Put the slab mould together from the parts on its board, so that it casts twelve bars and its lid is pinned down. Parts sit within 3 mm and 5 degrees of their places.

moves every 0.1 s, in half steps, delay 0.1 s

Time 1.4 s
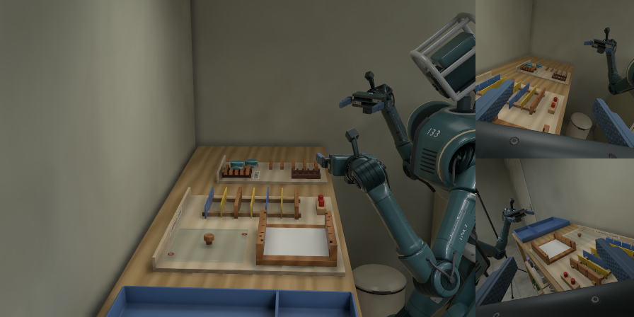C515 R601595754442507419418496558110e665657783 L566605631488507599599504512110e614663570

hold
R500496500 L500496500
R500484500e500484500 L500484500e500484500
R500468500e500466500 L500466500e500466500
R500454500e500456502 L500454500e498456498
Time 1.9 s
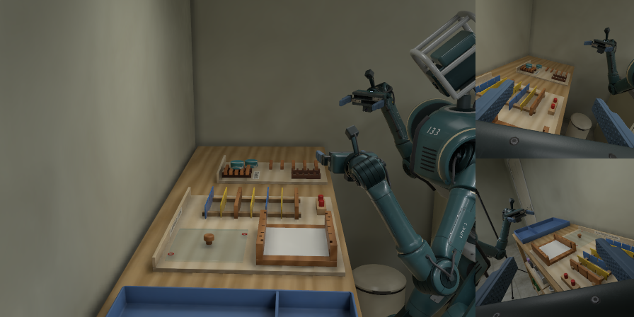C515 R601591754442507419418496558110e665654784 L566601631488507599599504512110e614659570

R500450500e498452506 L500450500e494454496
R500454500e498456504 L500456500e498458498
R500460500e500460500 L500460500e500460500
R500460500e500460498 L500460500e500460500
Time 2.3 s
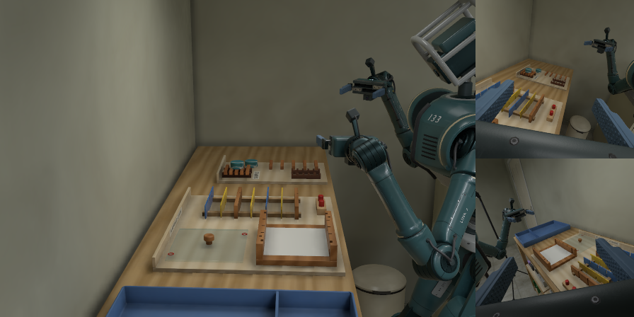C515 R601580754442507419418496557110e665644785 L566591631488507599599504512110e613649569

R500462500e500462498 L500460500e502460502
R500460500e500460498 L500460500e502460500
R500464500e502462496 L500464500e504462502
R500476500e504472492 L500476500e508472504
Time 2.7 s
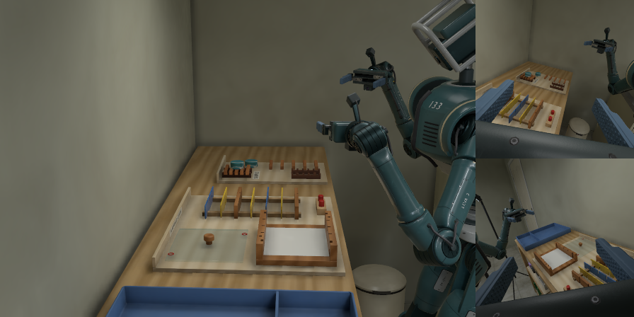C515 R601573754442507419418496557110e664637784 L566583631488507599599504512110e613643570

hold
hold
hold
hold
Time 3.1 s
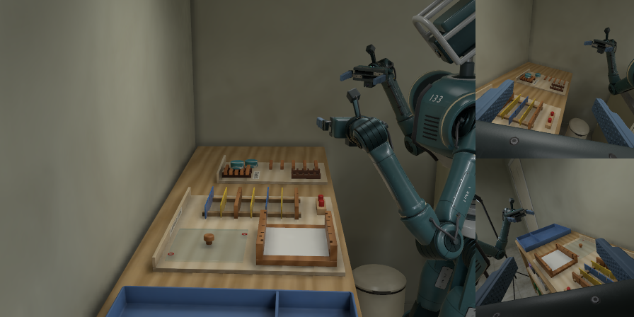C515 R601571754442507419418496557110e665634783 L566581631488507599599504512110e614639570

hold
R500498500 B500500501
B501499508
B502498520
B503496534
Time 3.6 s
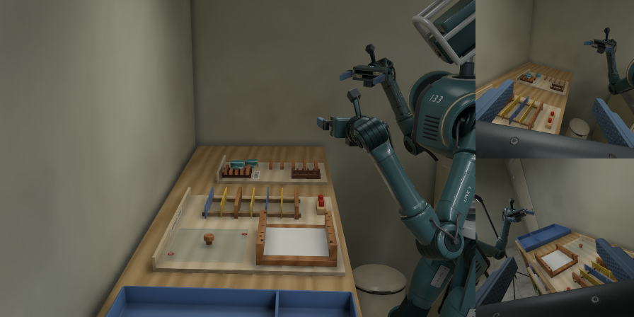C515 R601571754443507418418496557110e664633784 L566581630487507599599504513110e615639570

B504495545
B506494555
B507493563
B507493570
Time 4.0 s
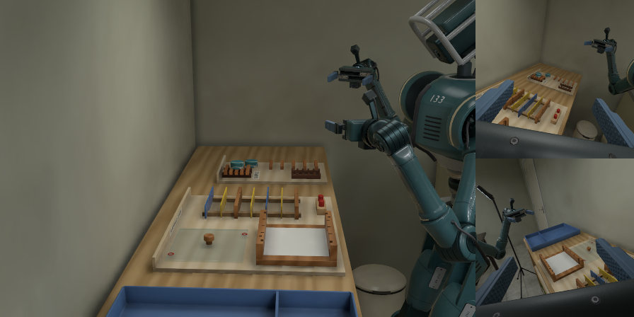C515 R586571745456507410410496543110e640633784 L571581618472507596596504528110e631639565

B507493574
B508492576
B508492575
B508492572
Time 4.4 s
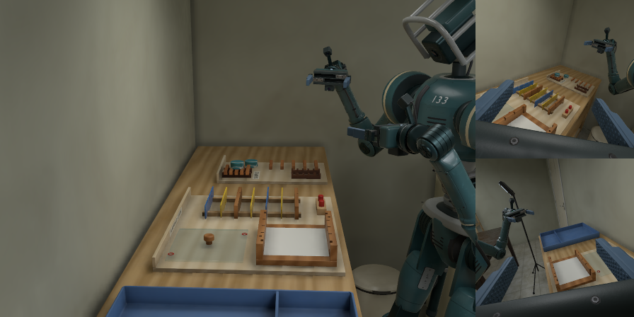C515 R567571728478507403403496522110e611633779 L581581601451507587587504549110e652639563

B507493568
B506494561
B505495553
B504495543
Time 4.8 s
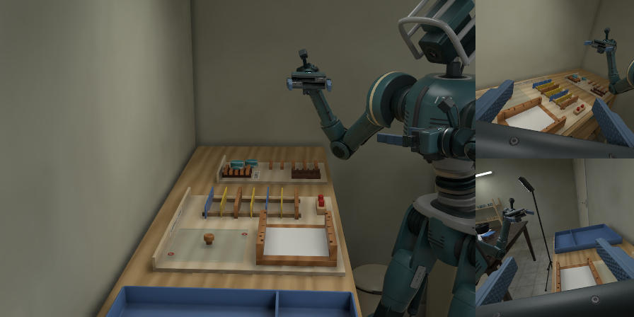C515 R554571710498507400400496502110e588633769 L593581588435507576576504565110e669639565

B503496531
B502498518
hold
hold
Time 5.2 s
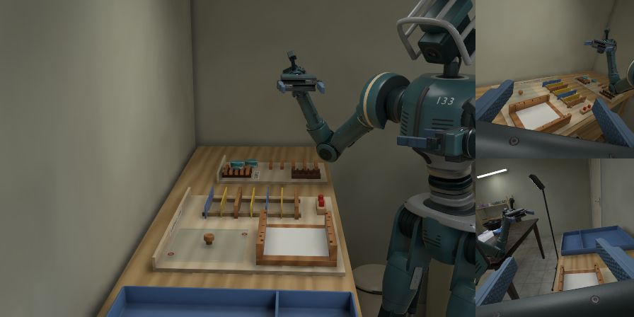C515 R550571702506507400400496494110e581633765 L598581584429507570570504571110e675639566

hold
hold
hold
hold
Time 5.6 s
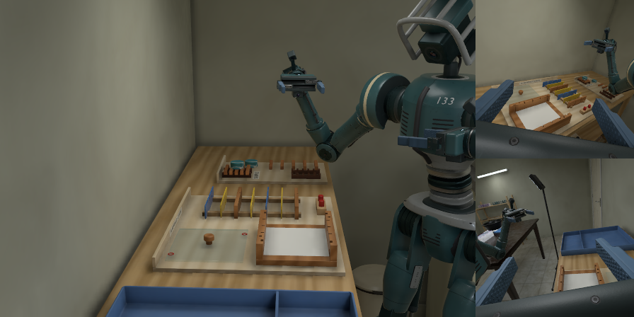C515 R550571702505507400400496494110e581633765 L598581584429507570570504571110e674639566

E488502
E461507
E429513
E404518
E396520
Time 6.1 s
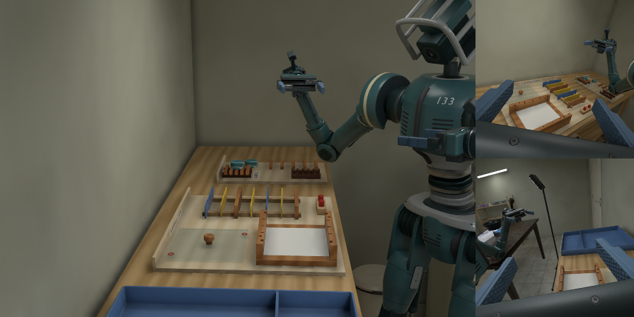C515 R550571702505507400400496494110e581633765 L598581584429507570570504571110e674639566

E410517
E441511
hold
hold
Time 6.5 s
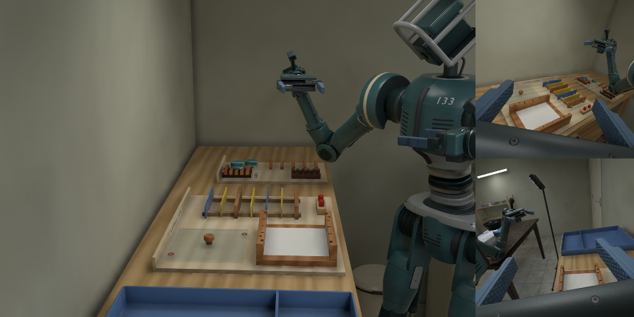C515 R550571702505507400400496494110e581633765 L598581584429507570570504571110e674639566

hold
hold
hold
hold
R493492490498492500460
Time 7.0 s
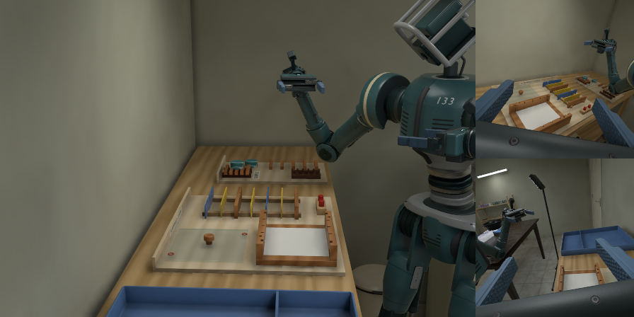C515 R550571702505507400400496494110e581633765 L598581584429507570570504571110e674639566

R483482477494482500460
R476474465494474500460
R470470456496472498460
R468472454502474496460
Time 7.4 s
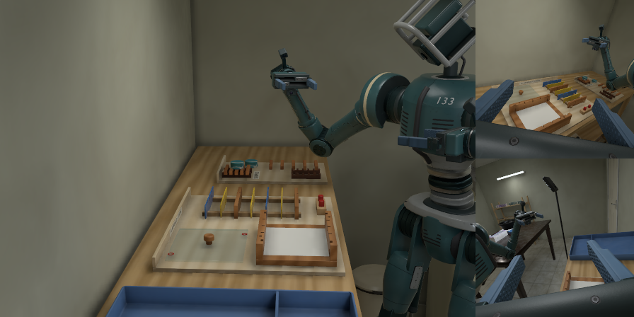C515 R545565695523503403403496477079e572625766 L598581584429507570570504571110e674639566

R470476454508476492460
R474480457516480491466
R476486461523486489500
R481492471527492487500
